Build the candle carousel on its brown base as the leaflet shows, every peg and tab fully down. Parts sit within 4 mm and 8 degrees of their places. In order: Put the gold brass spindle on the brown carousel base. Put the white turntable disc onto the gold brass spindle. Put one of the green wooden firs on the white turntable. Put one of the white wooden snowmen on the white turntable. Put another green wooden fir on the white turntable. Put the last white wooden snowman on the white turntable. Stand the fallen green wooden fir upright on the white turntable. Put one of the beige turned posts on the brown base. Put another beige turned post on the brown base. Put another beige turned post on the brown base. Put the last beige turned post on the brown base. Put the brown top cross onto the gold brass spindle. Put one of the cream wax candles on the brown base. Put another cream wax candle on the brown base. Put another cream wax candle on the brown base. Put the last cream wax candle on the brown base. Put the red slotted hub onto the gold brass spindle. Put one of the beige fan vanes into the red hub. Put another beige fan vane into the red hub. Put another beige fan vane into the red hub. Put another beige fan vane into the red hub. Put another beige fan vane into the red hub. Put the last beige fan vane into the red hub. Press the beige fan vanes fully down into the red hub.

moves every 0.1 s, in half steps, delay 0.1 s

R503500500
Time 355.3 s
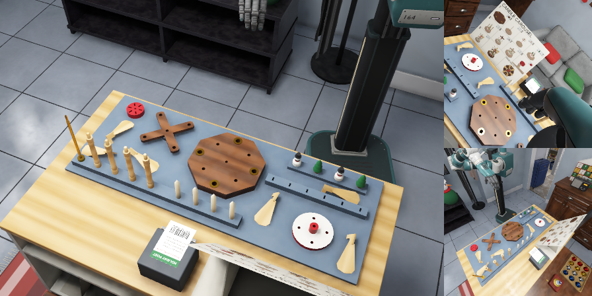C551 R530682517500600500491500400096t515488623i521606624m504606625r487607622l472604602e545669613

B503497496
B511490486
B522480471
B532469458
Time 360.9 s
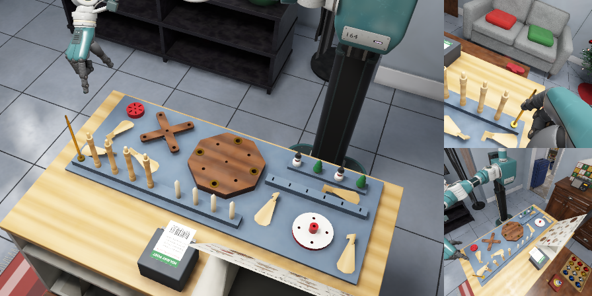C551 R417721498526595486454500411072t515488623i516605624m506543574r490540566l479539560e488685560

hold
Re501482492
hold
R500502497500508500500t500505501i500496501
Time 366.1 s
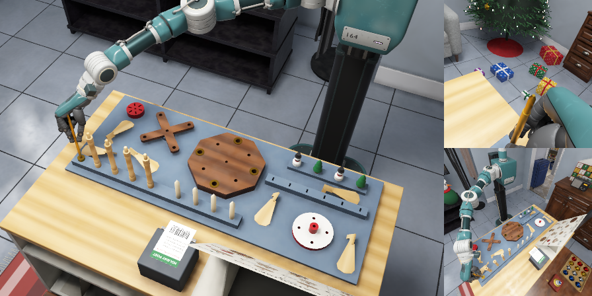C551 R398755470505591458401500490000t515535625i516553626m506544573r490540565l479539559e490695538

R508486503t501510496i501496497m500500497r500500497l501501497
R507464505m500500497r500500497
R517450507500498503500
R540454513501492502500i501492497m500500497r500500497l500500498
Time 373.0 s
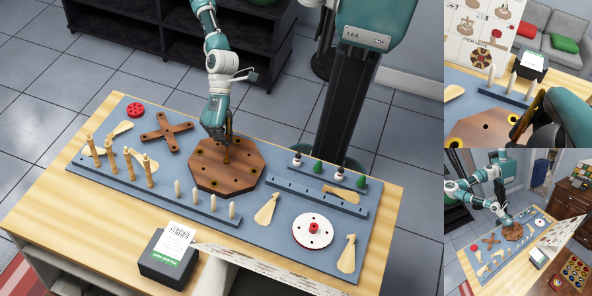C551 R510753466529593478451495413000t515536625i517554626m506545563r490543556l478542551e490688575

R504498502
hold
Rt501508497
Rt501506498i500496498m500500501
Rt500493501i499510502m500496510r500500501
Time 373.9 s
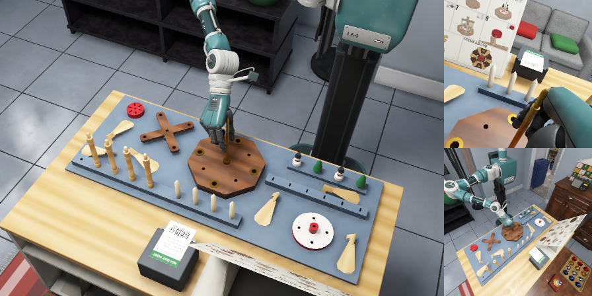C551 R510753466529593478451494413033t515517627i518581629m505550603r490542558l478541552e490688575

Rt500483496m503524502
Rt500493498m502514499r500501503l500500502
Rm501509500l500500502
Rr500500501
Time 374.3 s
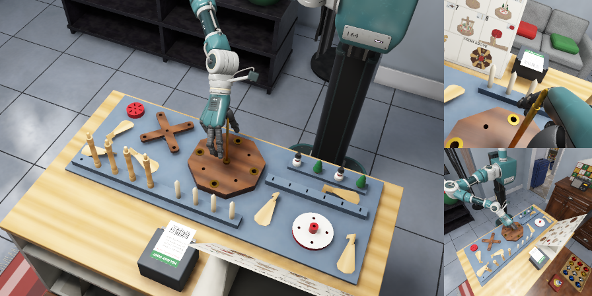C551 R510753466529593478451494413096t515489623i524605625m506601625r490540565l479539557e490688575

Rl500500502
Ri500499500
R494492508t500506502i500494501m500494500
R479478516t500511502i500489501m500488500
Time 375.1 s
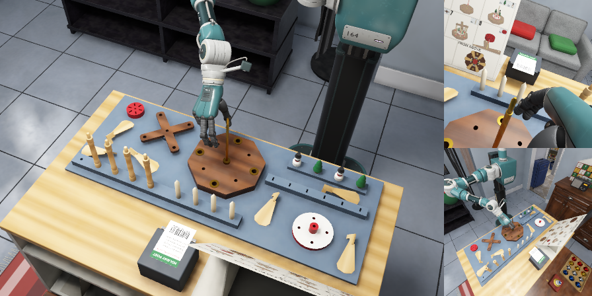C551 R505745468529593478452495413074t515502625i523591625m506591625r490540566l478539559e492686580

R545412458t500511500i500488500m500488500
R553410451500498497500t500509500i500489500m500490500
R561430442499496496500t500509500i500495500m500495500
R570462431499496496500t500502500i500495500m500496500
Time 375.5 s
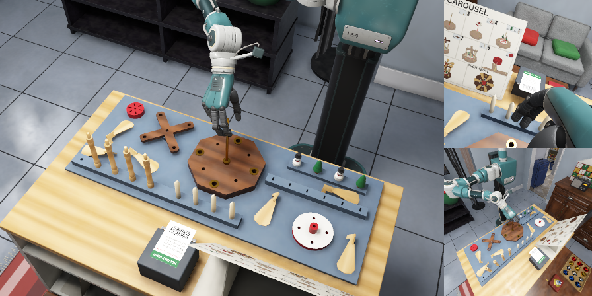C551 R514727459532593479453496412049t515514625i523578626m506577625r490540566l478539559e490685572

R574502427499496496500t500503500e489498406
R573538428t500500499i500499500m500499500
R568560435500498497500t500506499i500497499m500497499r500500499l501500499
R566570439500498497500t500503500i500499500m500500499r499500500l501500501
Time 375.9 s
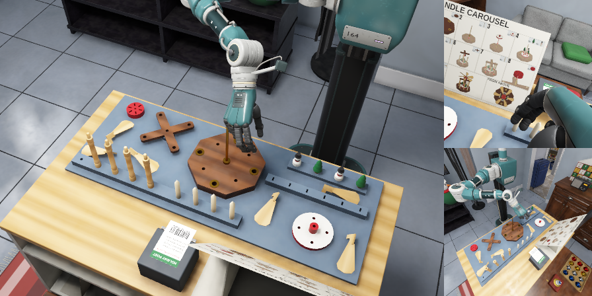C551 R528730444535592480455497411043t515517624i523575626m506574625r490540566l478539559e487685553

R565570440497496497500t500503500i500498500m500498500r500500499l501500500
R566572439t500499500i500501500m500501500r500500501l500500501e518538418
R565572438499498498500t500499500e522538419
R565572438500498497500e529542418
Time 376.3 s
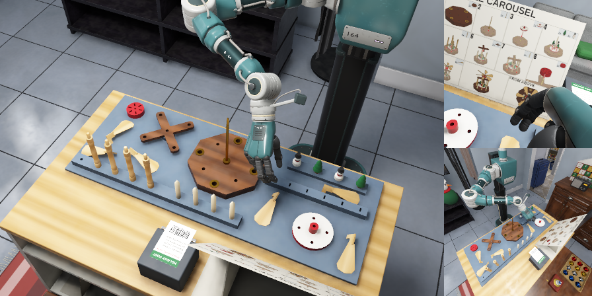C551 R542745431538591481457498410039t515520624i523574625m506573625r490540566l479539559e490692535

R564572439499498496500e535546424
R564570439497498497500e540548428
R560564444499498498500
R553558451499498498500
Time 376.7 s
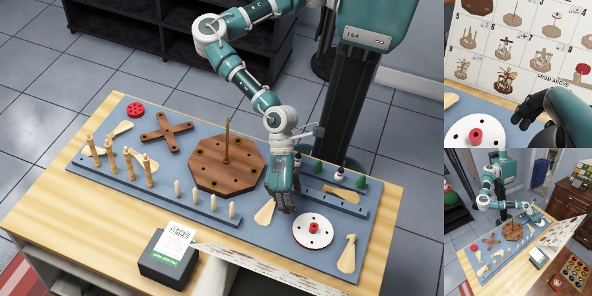C551 R555761418541589482459500409040t515519624i523574625m506574625r490540566l479539560e497701518

R536538468
R515516487
hold
hold
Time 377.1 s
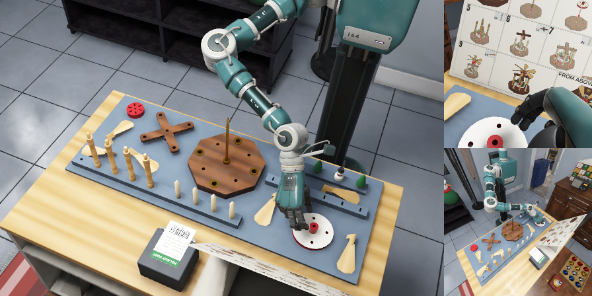C551 R561768412541589482460500408040t515519624i523574625m506574625r490540566l479539560e504708510

hold
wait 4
R519510497
R535524491
R538536488503498500500
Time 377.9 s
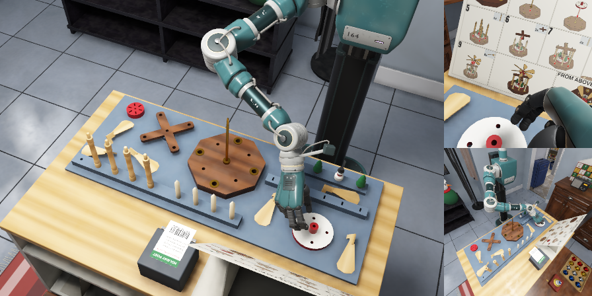C551 R561768412541589481460499409040t515519624i523574625m506574625r490540566l479539560e504708509

R526540490
R513528497500500500500e512514492
Re503502497
hold
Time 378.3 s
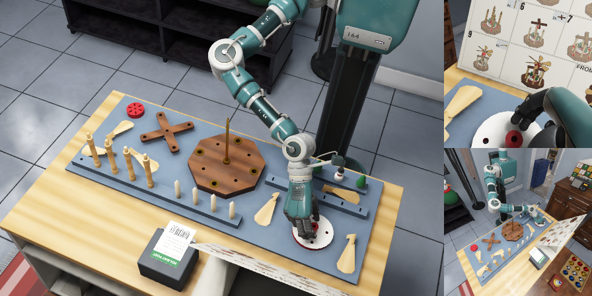C551 R567776410542589483460501408040t515519624i523574625m506574625r490540566l479539560e509713506

hold
Rt500503500i500498500m500498500
Rt500505500i500496500m500496500
Rt500505500
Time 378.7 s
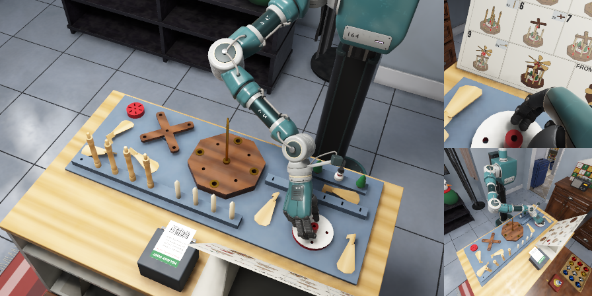C551 R567776410542589482460501408038t515520624i523573625m506573625r490540566l479539560e509712505

Rt500504500i500496500m500496500
Rt500504500i500496500m500496500
Rt500504500m500496500
Rt500504500i500496500m500496500
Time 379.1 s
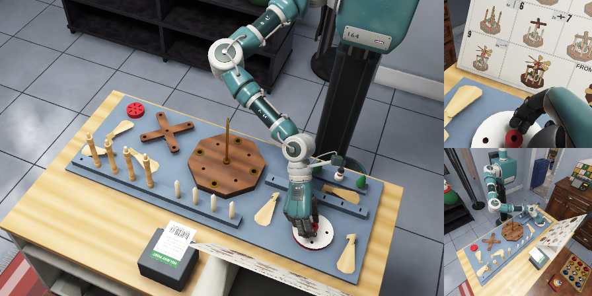C551 R567776410542589482460501408027t515526624i523568625m506568625r490540566l479539560e509712505

Rt500504500i500496500m500496500
Rt500504500m500496500
Rt500499500i500496500m500496500
Ri500496500m500501500
Rt500501500i500501500m499500500
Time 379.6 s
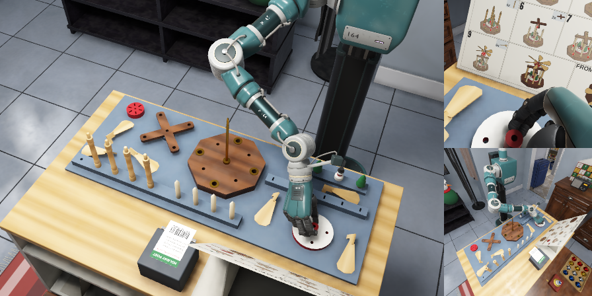C551 R567775410542589482460501408020t515529625i523564625m506563625r490540566l479539560e509712505

Rt500511497i500499499m500497499r500500499l500500499
Rt501518495i499496498m500493497r500500497l501500497
R504496502t500511497i500496499m500495498
R503478503t501510498i499494499m500494498r500500497
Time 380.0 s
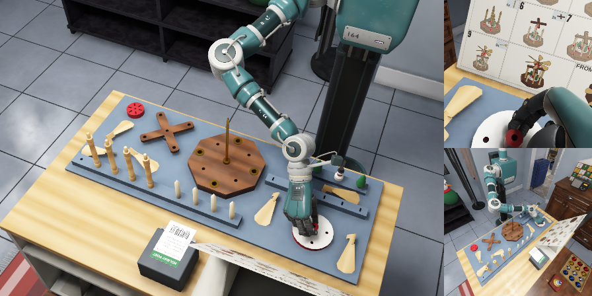C551 R567776410542589482460501408017t515531624i523564625m506563625r490540565l479539558e509712505

R497458505t501512497m500493498r500500497l501500497
R480442520t501514496i499493498m500492497r500500497
R465436536t501516495r500500497
R454430548t502518494i499492497m499491496r500500497l500500498e454454551
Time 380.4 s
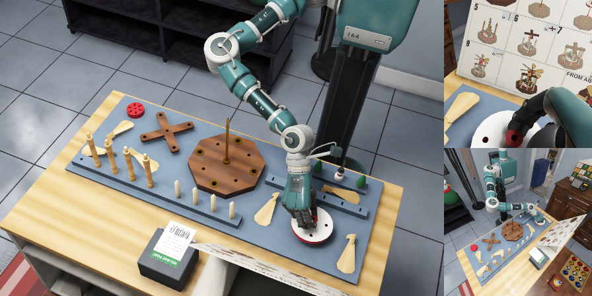C551 R564767413541589482460500408017t515531624i524563625m507563625r490540561l480539555e506709507

R450426552t502520493i499491497m499490496l500500498e455448555
R448424553r500501497l500501498e458446561
R450424555e463450564
R450424555502500499500i498491497l500501499e465454573
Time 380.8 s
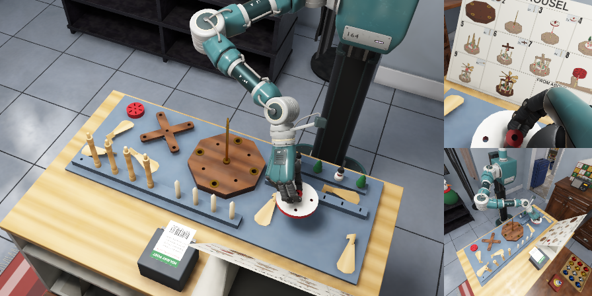C551 R553751423541589482460500408016t515531624i524563625m506563625r490540558l479540552e496699519

R448424553e471456573
R448422553r499501499l500501499e477458574
R450422555e482464574
R450424555e485464577
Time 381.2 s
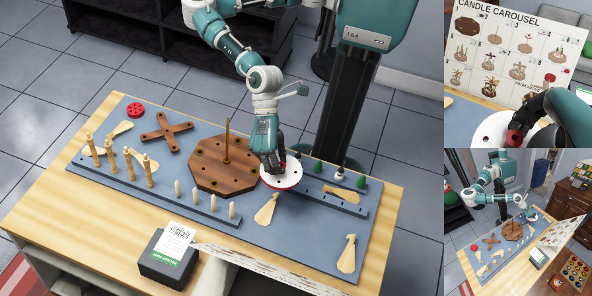C551 R542735434542589482460500408016t515531624i523563625m506563625r490541557l479541551e490689535

R448424553r500502499l500501500
R447426555502502499500
R445430559
R441444563
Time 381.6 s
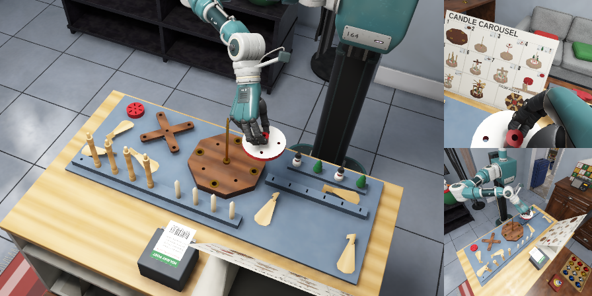C551 R530720446542589481459500409016t515531624i523563625m506563625r490543556l478542551e488683551

R435460568
R432484571
R435508568
R453526552
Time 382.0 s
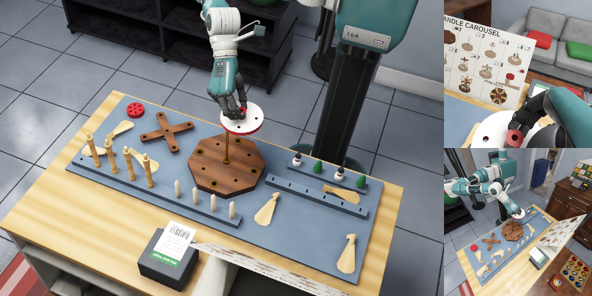C551 R515714460541589481459500409016t515531624i523563625m506563625r490543556l478542551e489682569

R471530534
R489522515
hold
R503500500
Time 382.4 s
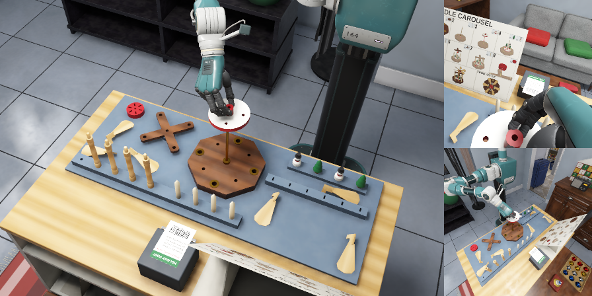C551 R510719466541589481459500409016t515531624i523563625m506563625r490543556l478542551e491683578

hold
R503498500501500502500
R506506500502500506500
R507514499501500510500
R506520500
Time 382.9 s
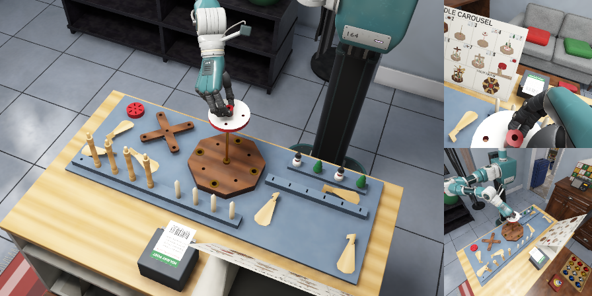C551 R510719465540590482459500409016t515531624i523563625m506563625r490543556l478542551e491684578

R500520503497500500500
R494526505496500493500
R491530508497500487500
R495534507
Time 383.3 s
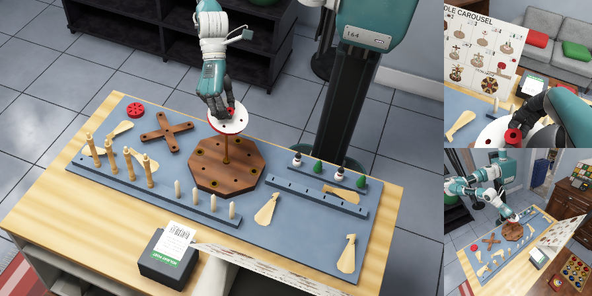C551 R509722465539590480459497409016t518531624i524564625m506561624r490543556l478542551e491684579

R498520501497500497500
R503510500t499519494i498489497
R504502502
hold
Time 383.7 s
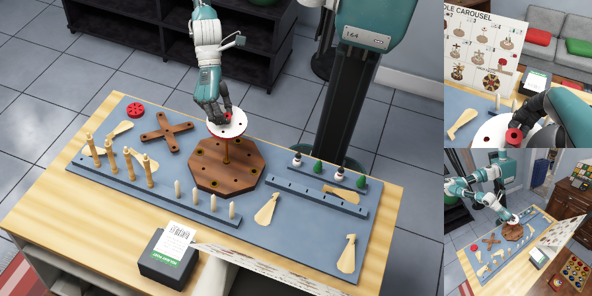C551 R508727466543588479459498409016t517532624i524564625m506562625r490543556l478542551e492684580

hold
R506492500503500503500
R509482498504500507500
R512474495504500510500
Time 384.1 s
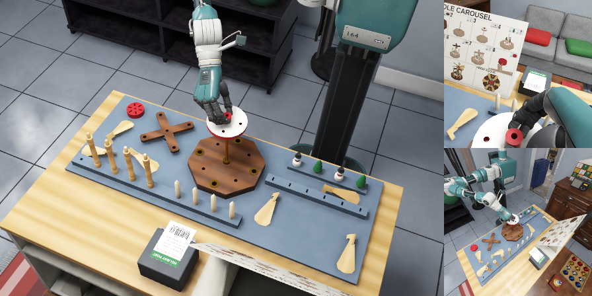C551 R508727466542588479459498409016t516531624i523563625m506562625r490543556l478542551e492684580

R513474497504500510500
R511484498504500507500
hold
hold
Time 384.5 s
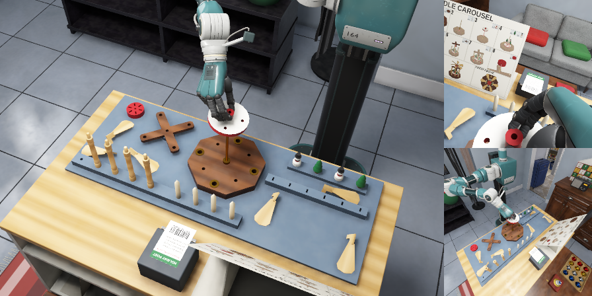C551 R510723465536591482459498409016t516531624i523563625m506562625r490543556l478542551e491684578

hold
R497506505496500493500
R492514507494500487500
R492522507495500488500
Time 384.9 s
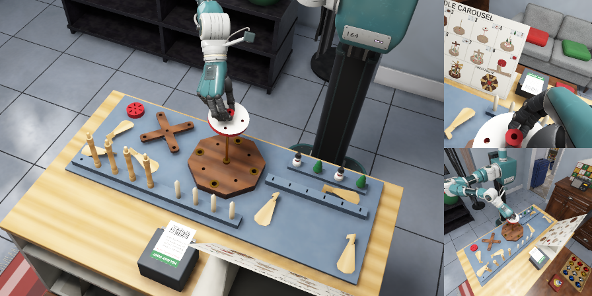C551 R510723465538591481459498409016t516531624i523563625m506562625r490543556l478542551e491684578

R498522504498500494500
R501514502t499519493
hold
hold
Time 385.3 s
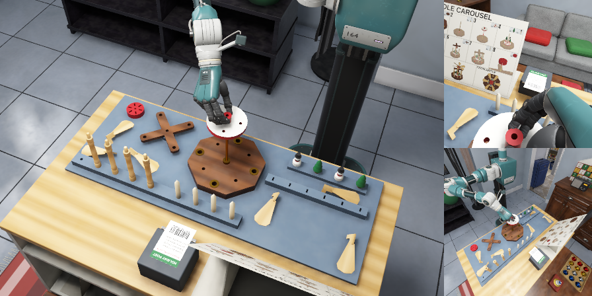C551 R508727466543588479459498409016t516531624i523563625m506562625r490543556l478542551e492684580

R506492500501500504500
R509482498504500507500
R513474497504500510500
R513476497504500510500
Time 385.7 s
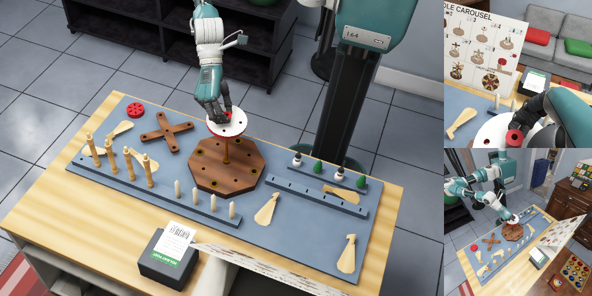C551 R509726466541589480459499409017t514531624i523563625m506562625r490543556l478542551e491684580

R510482496
hold
R501498502501500502500
hold
